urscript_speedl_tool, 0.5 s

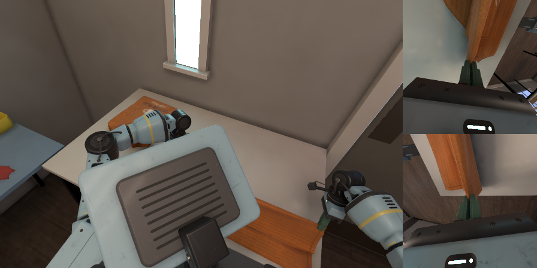R 482 774 332, -15 93 -34, 37 37 85, 4. L -84 776 599, -15 92 -35, -38 -38 -84, 3. Base. Camera 887, 4 70 71, 100 -5 0

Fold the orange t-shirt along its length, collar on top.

speedl(in_tool([0.000, 0.072, 0.009, 0.00, 0.00, 0.00]), a=5) # right
rq_move(253) # right
speedl(in_tool([0.001, -0.073, 0.008, 0.00, 0.00, 0.00]), a=5) # left
rq_move(254) # left
set_base([0.000, 0.000, 0.000])
